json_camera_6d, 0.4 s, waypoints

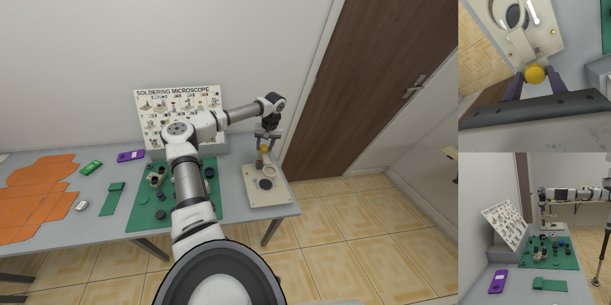R 167 -26 722, 0 70 71, -99 -7 7, 49. Base. Camera 670, 0 -70 -72
{"arm": {"position": [0.167, -0.026, 0.722], "rotation": [-0.103, 0.709, -0.697, -0.995, -0.073, 0.073], "gripper": 0.049}, "base": [0.000, 0.000, 0.000]}

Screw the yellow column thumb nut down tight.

{"arm": {"position": [0.166, -0.026, 0.722], "rotation": [0.722, 0.493, -0.485, -0.691, 0.513, -0.509], "gripper": 0.049}, "base": [0.000, 0.000, 0.000]}
